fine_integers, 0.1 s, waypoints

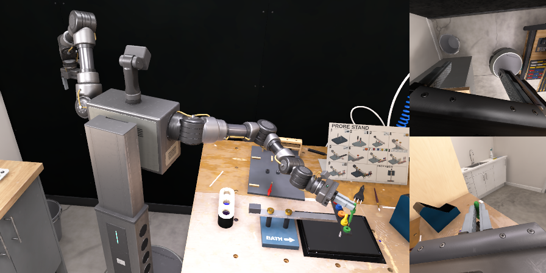R 76 -919 239, -21 -96 -18, -98 22 0, 9. L 308 576 344, 0 0 -100, 0 -100 0, 110. Base. Camera -1000 -755 1083, 79 32 -51, 39 -92 2
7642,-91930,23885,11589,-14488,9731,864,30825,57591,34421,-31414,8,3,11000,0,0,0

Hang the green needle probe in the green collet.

7666,-91959,23036,11555,-14535,9784,654,30840,57618,34390,-31415,8,0,11000,16,5,-1
